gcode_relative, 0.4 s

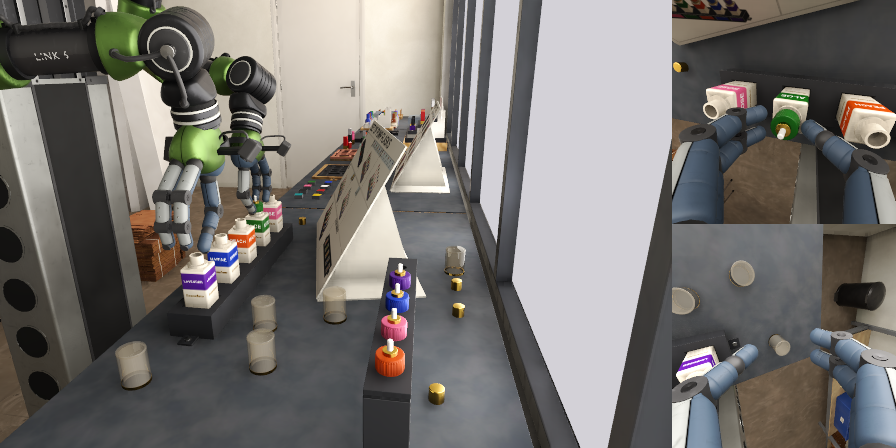R 266 -214 182, 1 -43 -90, 0 -90 43, 52, tips 0 -35 145, 12 34 146, -12 34 146. L 216 145 131, 0 22 -98, -2 -98 -22, 34, tips 0 26 145, 12 -25 146, -12 -25 146. Base. Camera 550 -711 377, -18 93 -32, 98 18 -2

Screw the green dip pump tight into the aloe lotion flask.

T2 G91 G1 X1.2 Y0.5 Z-2.2 A-0.1 B0.1 C31.3 S25.7
T2 M100 (thumb) 0.0 -4.1 0.1
T2 M100 (index) 0.0 4.1 0.1
T2 M100 (middle) 0.0 5.1 0.0
